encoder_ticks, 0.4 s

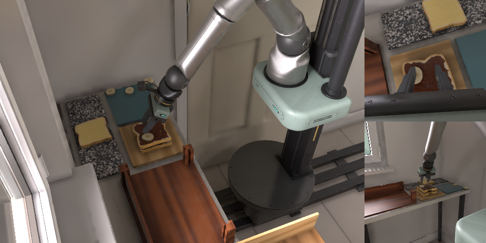R joints -24 34 -19 115 -13 4 36, 607 46 92, 50 -11 -86, -20 -98 0, 38. Torso joints 476. Base. Camera 840 1005 1118, -25 -65 -72, -93 36 -1
1771,2433,1831,3356,1897,2096,2455,38,476,0,0,2048

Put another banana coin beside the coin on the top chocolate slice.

1855,2409,1800,3390,1898,2067,2438,48,476,0,0,2048
